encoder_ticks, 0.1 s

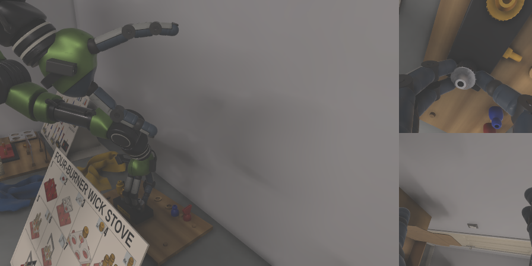R joints 5 13 128 0 -104 0, 652 -272 470, 97 -8 -24, 24 -2 97, 126, tips 0 -75 146, 12 74 147, -12 74 147. L joints -22 29 50 -29 -73 -98, 601 39 61, -12 -14 -98, 60 78 -19, 19, tips 0 19 145, 12 -19 146, -12 -17 146. Torso joints 826. Base. Camera 632 -698 562, 17 91 -37, 98 -19 0
2106,2199,3500,2047,860,2044,126,0,-75,146,12,74,147,-12,74,147,1797,2374,2621,1712,1216,927,19,0,19,145,12,-19,146,-12,-17,146,826,0,0,2048

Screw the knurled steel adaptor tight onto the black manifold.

2106,2199,3500,2047,860,2045,126,0,-75,146,12,74,147,-12,74,147,1802,2344,2670,1752,1326,683,5,0,8,141,12,-11,144,-12,-10,143,826,0,0,2048
